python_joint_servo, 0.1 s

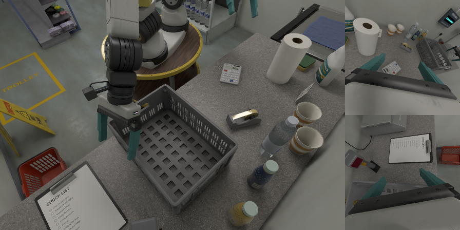R joints 12 10 -52 117 -29 21 -119, 292 -666 178, 2 -54 -84, -99 11 -10, 110. L joints 6 -9 0 141 70 43 83, 457 28 267, 45 -70 -56, -68 -67 30, 110. Camera 569 -800 677, -29 49 -82, 89 45 -4
right.servo_j([0.215, 0.177, -0.900, 2.043, -0.499, 0.366, -2.081])
right.gripper.move(0.110)
left.servo_j([0.103, -0.162, 0.002, 2.467, 1.221, 0.752, 1.453])
left.gripper.move(0.110)

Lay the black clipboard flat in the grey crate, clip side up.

right.servo_j([0.318, 0.237, -0.853, 1.966, -0.364, 0.453, -2.093])
left.servo_j([0.103, -0.162, 0.002, 2.467, 1.221, 0.752, 1.454])
